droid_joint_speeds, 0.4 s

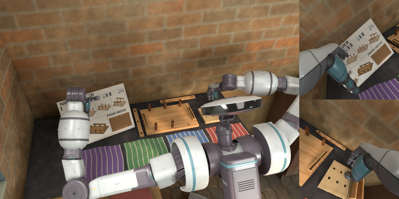R joints 144 60 -103 130 64 -74 74, 662 -191 130, 0 0 -100, 100 0 0, 30, tips 21 33 153, 30 83 154, 6 83 154. L joints 41 75 32 109 77 -93 10, 593 614 247, 0 0 -100, -100 0 0, 119, tips 21 14 152, 30 -130 154, 6 -130 154. Torso joints 288. Base. Camera -582 509 1261, 76 -17 -63, -22 -97 -1

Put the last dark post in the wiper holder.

[-0.11, 0.16, -0.06, -0.05, -0.11, 0.15, -0.15, 0.75, 0.000, 0.000, 0.000, 0.000, 0.000, 0.000, 0.000, 0.000, 0.000, -0.01, -0.01, 0.00, 0.00, -0.01, 0.01, -0.01, 0.00, 0.000, 0.000, 0.000, 0.000, 0.000, 0.000, 0.000, 0.000, 0.000, 0.005, 0.000, 0.000, 0.000]
